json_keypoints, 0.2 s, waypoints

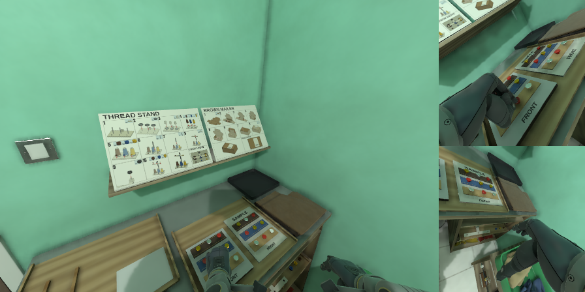R 345 -364 107, 5 -4 -100, 95 -31 6, 96, tips 15 -12 123, 21 106 124, 4 106 125, -13 107 122, -28 104 102. L 474 -65 48, 33 -10 -94, -94 2 -33, 0, tips 21 -44 80, 17 -48 125, 6 -44 74, -10 -40 66, -23 -38 59. Base. Camera 125 -11 636, 94 -10 -33, -10 -99 0
{"right": {"points": [339.2, -359.1, 226.5, 289.6, -346.1, 103.5, 399.8, -381.7, 110.0], "thumb": [15.0, -12.0, 123.1], "index": [21.1, 105.6, 124.2], "middle": [4.0, 106.3, 125.3], "ring": [-12.5, 106.7, 121.6], "little": [-28.1, 104.4, 102.2]}, "left": {"points": [434.9, -53.4, 160.6, 464.6, -64.9, 44.5, 483.5, -65.3, 51.1], "thumb": [21.1, -43.9, 80.3], "index": [17.1, -48.3, 124.7], "middle": [6.1, -43.6, 74.2], "ring": [-10.2, -40.1, 66.3], "little": [-22.5, -38.4, 59.4]}, "base": [0.0, 0.0, 0.000]}

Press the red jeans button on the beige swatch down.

{"right": {"points": [339.2, -359.2, 226.5, 289.6, -346.2, 103.5, 399.8, -381.9, 110.0]}, "left": {"points": [432.6, -53.3, 152.0, 462.4, -64.8, 35.9, 481.3, -65.2, 42.5], "thumb": [21.2, -43.8, 80.0], "index": [17.0, -48.0, 124.8], "middle": [6.1, -43.4, 74.5], "ring": [-10.4, -40.0, 65.7], "little": [-22.5, -38.4, 59.3]}}
